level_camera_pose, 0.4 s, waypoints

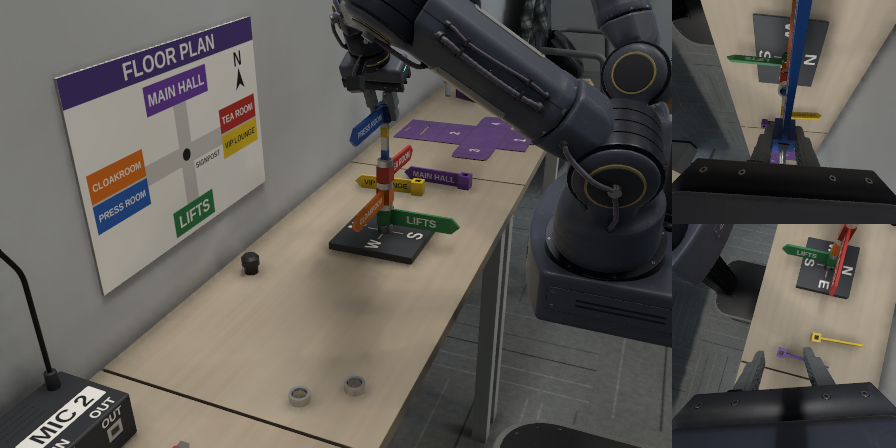R 258 401 1436, -4 92 -38, -99 0 11, 52. L 75 370 1203, 20 89 42, -90 0 43, 26. Base. Camera 1381, -2 44 90, 100 4 0
R564600609496592462401500511052 L519593551520589542410500543026 B500500500

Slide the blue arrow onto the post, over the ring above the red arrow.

L519606551530571564410500543022
